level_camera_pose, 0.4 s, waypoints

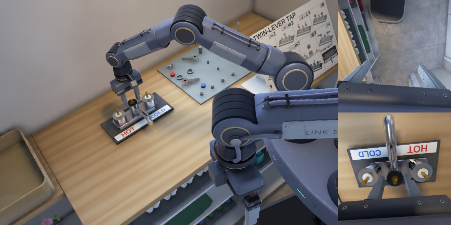R -273 875 947, 0 100 0, -81 0 -59, 44. L 47 592 339, 0 100 0, 35 0 -94, 110. Base. Camera 974, -10 71 70, 99 14 0
R432719487500600500419500441044 L512648335500600500535500406110 B500500500

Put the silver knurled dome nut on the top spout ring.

R432717487500600500419499442052
